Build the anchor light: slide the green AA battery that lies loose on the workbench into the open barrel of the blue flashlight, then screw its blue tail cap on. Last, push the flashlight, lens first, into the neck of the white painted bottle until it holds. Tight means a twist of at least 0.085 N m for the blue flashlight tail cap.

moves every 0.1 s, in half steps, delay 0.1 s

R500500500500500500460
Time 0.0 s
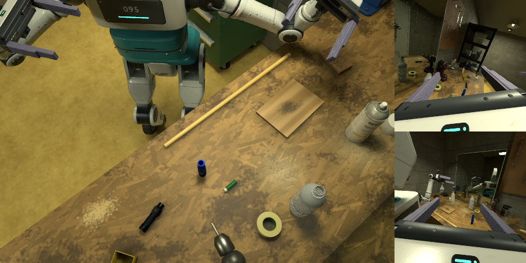C564 R408637389596507475474505404128e318698432 L553637375448507415422457544128e568702450

R515510489501502501460
R535524473501504504460
R557536452500508506500
R574548439501512507460
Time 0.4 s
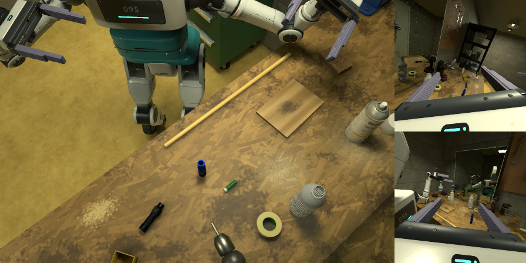C564 R415642383595510472471505404094e320698429 L553637375448507415422457544128e568702450

R581554435503512509462
R583554433501512510500
R583554431501514510500e548504449
R583556431503514509500
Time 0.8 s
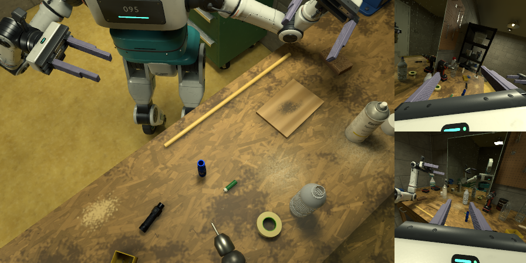C564 R434654369592517463462504407056e328698419 L553637375448507415422457544128e568702450

R583556431503514509500
R582554432501514510500
R582554432500514508500
R583556431501512507500
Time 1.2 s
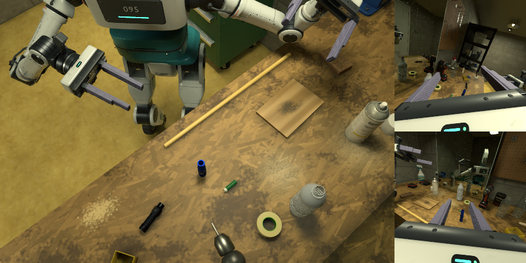C564 R452666353586523455453502411056e342699408 L553637375448507415422457544128e568702450

R579564435503512509500
R573574440503512509500
R563586450500510506500
R554598461
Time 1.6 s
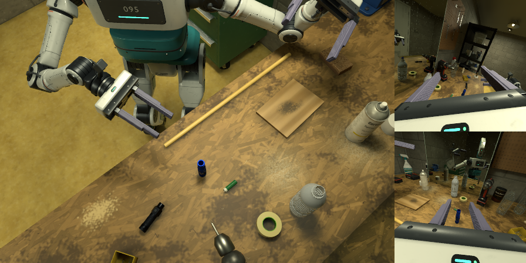C564 R469682340581529449447500415056e357703404 L553637375448507415422456544128e568702450

R545606469
R539610472
R532598478
R522576485
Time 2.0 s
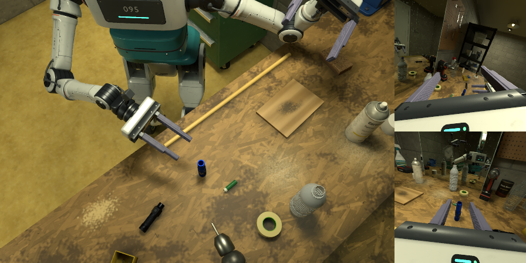C564 R478705334581529449446500416056e364712408 L553637375448507415422456544128e568702450

R514546492
R507524496
R503508497
hold
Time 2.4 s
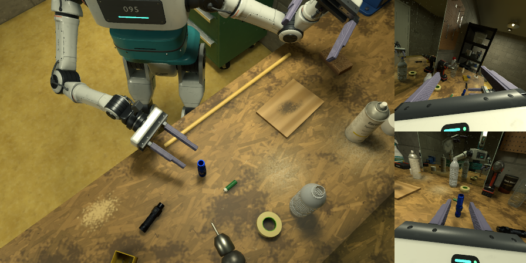C564 R480712333581529449446500416056e366714409 L553637375448507415422457544128e568702450

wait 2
R501500499
R515508489
R529518481
R535520479
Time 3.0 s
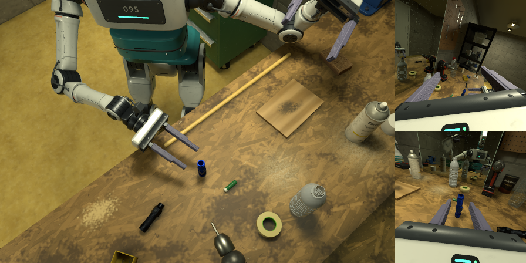C564 R482713331581529449446500416056e370714408 L553637375448507415422457544128e568702450

R535518479
R529514481
R523510484
R513506491
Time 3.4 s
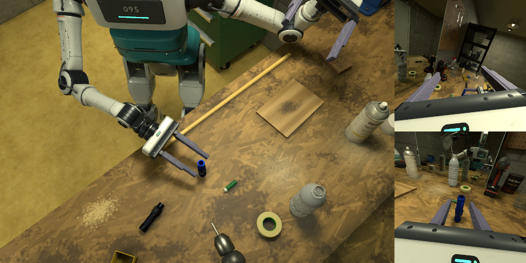C564 R489717327581529449446500416056e375713406 L553637375448507415422456544128e568702450

hold
hold
R499500501501500501460
R500500500501500501460
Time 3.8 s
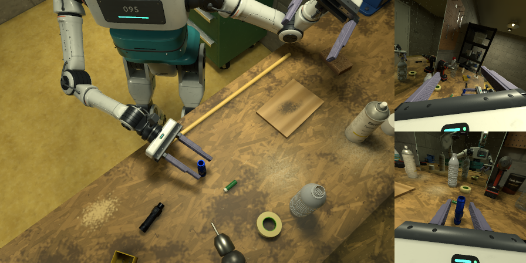C564 R490717326581529449446500416056e377712406 L553637375448507415422457544128e568702450

R499500499500500500460
R500500500500500500460
R500500500500500500471
hold
